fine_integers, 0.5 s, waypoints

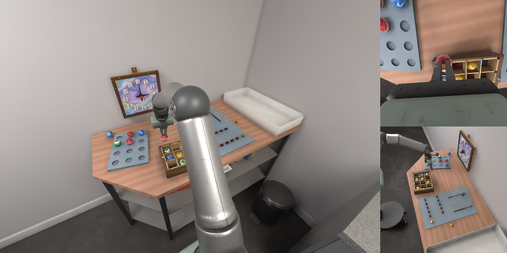R 649 -62 145, 12 -1 -99, -14 -99 0, 9. Camera 8 109 704, 69 -37 -62, -47 -88 0
64879,-6203,14493,31217,-2139,1962,866

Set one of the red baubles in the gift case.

53200,-16037,12657,30819,-4897,1875,741
